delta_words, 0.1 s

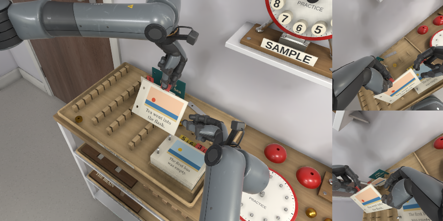R 76 537 429, -81 19 56, 57 47 67, 18, tips 17 30 123, 25 64 124, 6 64 124, -13 40 67. L 12 479 513, -28 88 -39, -51 -48 -71, 0, tips 17 -40 122, 24 -53 124, 6 -53 124, -14 -43 57. Base. Camera 727, 2 75 66, 100 -2 0

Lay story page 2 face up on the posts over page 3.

R left 11 down 1 away 1 ccw 1 tipleft 1t500500500i500499500m500499500r500500500 Lt505472486i499517492m500514492r500500500
